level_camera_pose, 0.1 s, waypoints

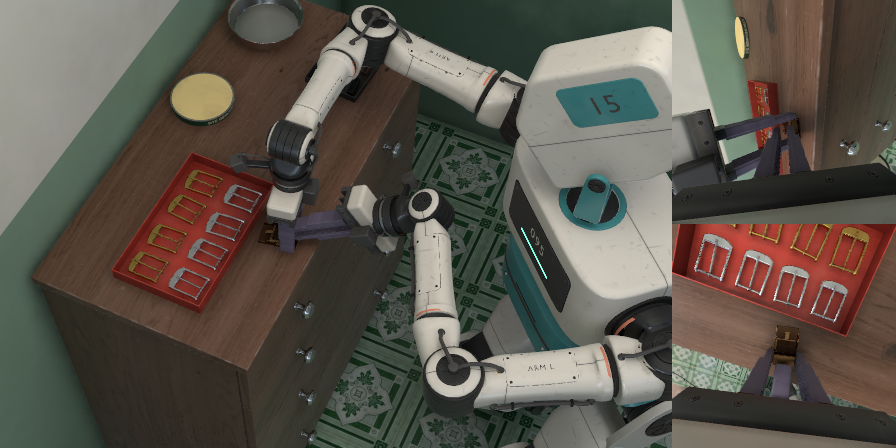R -70 1628 1084, -2 100 0, 24 0 97, 40. L -56 1606 1080, -84 50 21, 49 86 -12, 12. Camera 2495, 0 83 56, 100 -1 0
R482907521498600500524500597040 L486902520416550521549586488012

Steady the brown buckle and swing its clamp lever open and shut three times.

R483909521500600500523500597001 L487904519417551520550586488012
